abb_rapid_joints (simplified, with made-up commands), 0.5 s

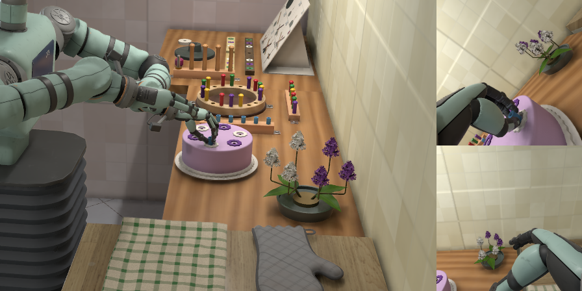R joints 32 100 -13 140 -136 47 -77, 441 -213 284, 34 69 -64, 93 -34 12, 81, tips 13 -10 103, 18 89 104, 3 90 105. L joints 65 31 -66 116 53 -137 135, 504 56 103, 42 15 -89, -89 -13 -44, 4, tips 13 -33 103, 20 -50 106, 5 -49 106. Torso joints 262. Base. Camera 596 -1657 857, -4 91 -41, 100 6 4
T_ROB_R: MoveAbsJ [32.1,100.5,-13.1,140.3,-135.6,47.3,-77.0], v10, fine, tool0;
T_ROB_R: g_MoveTo 80.6;
T_ROB_R: Set_thumb [12.6,-10.3,103.3];
T_ROB_R: Set_index [17.8,89.0,104.3];
T_ROB_R: Set_middle [3.4,89.6,105.3];
T_ROB_L: MoveAbsJ [64.6,30.8,-66.2,115.9,53.5,-136.7,135.5], v10, fine, tool0;
T_ROB_L: g_MoveTo 3.9;
T_ROB_L: Set_thumb [12.5,-33.3,103.1];
T_ROB_L: Set_index [20.1,-50.0,105.5];
T_ROB_L: Set_middle [5.1,-49.4,105.5];
Set_torso [262.2];
Set_base [0.0,0.0,0.0];

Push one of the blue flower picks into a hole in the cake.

T_ROB_R: MoveAbsJ [32.1,100.5,-13.1,140.2,-135.4,47.2,-77.0], v10, fine, tool0;
T_ROB_L: MoveAbsJ [64.4,30.5,-66.5,115.8,53.3,-136.7,135.6], v10, fine, tool0;
T_ROB_L: g_MoveTo 0.0;
T_ROB_L: Set_thumb [11.9,-38.8,101.1];
T_ROB_L: Set_index [18.2,-41.1,102.5];
T_ROB_L: Set_middle [5.0,-41.4,101.8];
